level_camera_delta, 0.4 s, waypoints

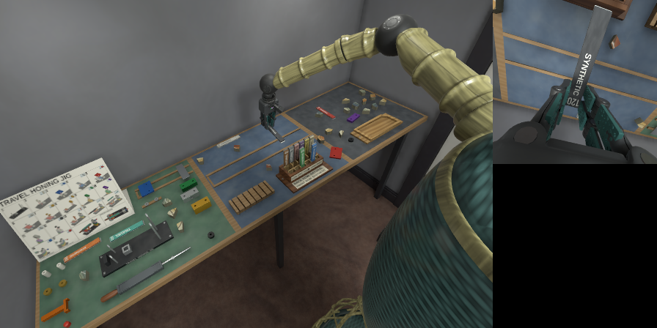R 23 758 1039, -7 99 13, -86 0 -52, 24. Base. Camera 954, -8 71 70, 99 11 0

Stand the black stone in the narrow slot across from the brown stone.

R551418395544499527490 B500500500
